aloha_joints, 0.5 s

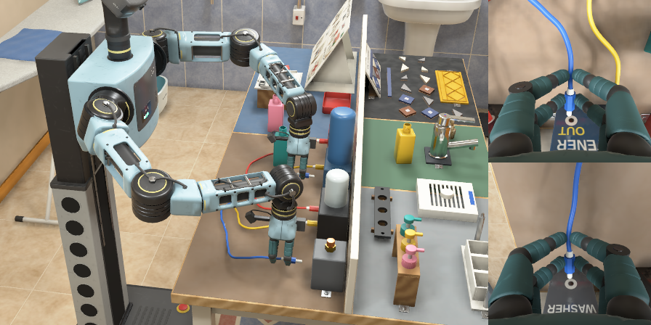R joints 68 51 -72 81 77 -90 -63, 526 -319 62, -2 0 -100, 0 100 0, 2, tips 18 -10 129, 19 8 129, -19 12 129, -19 -12 129. L joints 91 18 -106 74 96 -76 -36, 527 71 63, -1 0 -100, 0 100 0, 2, tips 19 10 129, 19 -8 128, -19 -11 129, -19 13 130. Torso joints 709. Base. Camera 650 -1604 1136, -14 84 -53, 99 17 0
[1.588, 0.323, -1.846, 1.283, 1.681, -1.326, -0.631, 0.02, 0.019, 0.010, 0.129, 0.019, -0.008, 0.128, -0.019, -0.011, 0.129, -0.019, 0.013, 0.130, 1.191, 0.889, -1.254, 1.408, 1.346, -1.569, -1.091, 0.02, 0.018, -0.010, 0.129, 0.019, 0.008, 0.129, -0.019, 0.012, 0.129, -0.019, -0.012, 0.129, 0.709, 0.000, 0.000, 0.000]

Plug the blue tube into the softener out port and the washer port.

[1.559, 0.290, -1.848, 1.200, 1.664, -1.307, -0.674, 0.00, 0.018, -0.024, 0.102, 0.019, 0.037, 0.081, -0.019, 0.036, 0.081, -0.019, -0.036, 0.081, 1.187, 0.842, -1.262, 1.330, 1.320, -1.538, -1.118, 0.00, 0.018, 0.024, 0.102, 0.019, -0.037, 0.081, -0.019, -0.036, 0.081, -0.019, 0.036, 0.081, 0.709, 0.000, 0.000, 0.000]
